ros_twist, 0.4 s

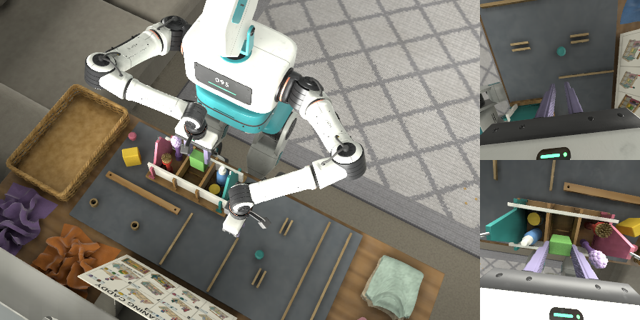R 307 -1 138, 0 0 -100, 3 -100 0, 55. L 461 239 128, 0 0 -100, 100 3 0, 24. Base. Camera 903 443 1583, -40 -20 -89, -49 87 3

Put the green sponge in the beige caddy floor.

right_twist: {linear: {x: 0.000, y: 0.000, z: -0.081}, angular: {x: 0.00, y: 0.00, z: 0.00}}
right_gripper: {position: 0.042}
left_twist: {linear: {x: 0.000, y: 0.000, z: 0.000}, angular: {x: 0.00, y: 0.00, z: 0.00}}
left_gripper: {position: 0.024}
cmd_vel: {linear: {x: 0.000, y: 0.000}, angular: {z: 0.000}}
